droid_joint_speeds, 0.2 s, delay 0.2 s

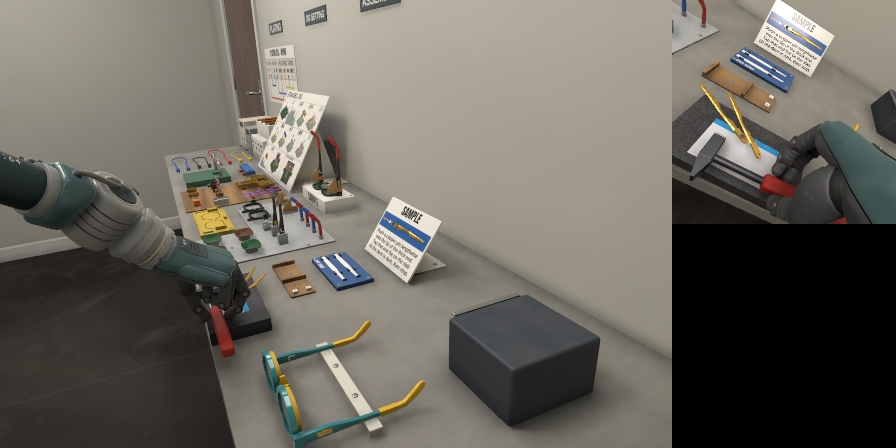R joints 61 78 -104 115 16 -31 87, 438 -286 40, 3 16 -99, 100 -4 2, 18, tips 14 30 125, 23 62 125, 5 62 125, -10 43 56, -22 42 51. Torso joints 766. Base. Camera 405 -908 382, 33 88 -35, 92 -37 -7

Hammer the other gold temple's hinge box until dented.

[0.00, 0.00, 0.00, 0.00, 0.00, 0.00, 0.00, 0.77, 0.000, 0.005, 0.000, 0.000, 0.000, 0.000, 0.005, 0.002, 0.000, 0.000, 0.000, 0.010, 0.005, -0.011, 0.016, 0.000, 0.000, 0.000, 0.00]
